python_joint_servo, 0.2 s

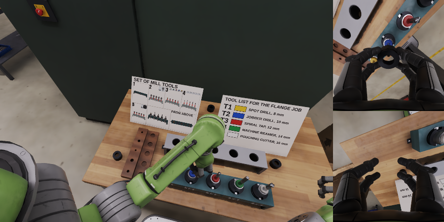R joints 52 -9 72 47 124 143 -1, 354 -544 239, 0 1 -100, 29 96 1, 40, tips 19 -28 147, 18 28 147, -18 28 146, -18 -28 146. L joints -42 -31 86 58 62 -150 143, 352 -51 258, -1 0 -100, -78 -63 1, 29, tips 19 22 145, 18 -23 146, -18 -22 145, -18 22 146. Torso joints 846. Base. Camera 106 13 886, 60 13 -79, 21 -98 0
right.servo_j([0.903, -0.151, 1.250, 0.821, 2.169, 2.488, -0.018])
right.gripper.move(0.040)
right.move_thumb(0.019, -0.028, 0.147)
right.move_index(0.018, 0.028, 0.147)
right.move_middle(-0.018, 0.028, 0.146)
right.move_ring(-0.018, -0.028, 0.146)
left.servo_j([-0.733, -0.538, 1.502, 1.018, 1.089, -2.619, 2.493])
left.gripper.move(0.029)
left.move_thumb(0.019, 0.022, 0.145)
left.move_index(0.018, -0.023, 0.146)
left.move_middle(-0.018, -0.022, 0.145)
left.move_ring(-0.018, 0.022, 0.146)
torso.move(0.846)
base.move(0.000, 0.000, 0.000)

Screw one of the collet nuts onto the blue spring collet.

right.move_thumb(0.019, -0.029, 0.146)
right.move_middle(-0.018, 0.029, 0.146)
left.servo_j([-0.734, -0.506, 1.346, 1.081, 0.983, -2.488, 2.407])
left.gripper.move(0.014)
left.move_thumb(0.018, 0.002, 0.137)
left.move_index(0.020, 0.008, 0.132)
left.move_middle(-0.016, 0.008, 0.132)
left.move_ring(-0.016, -0.007, 0.132)
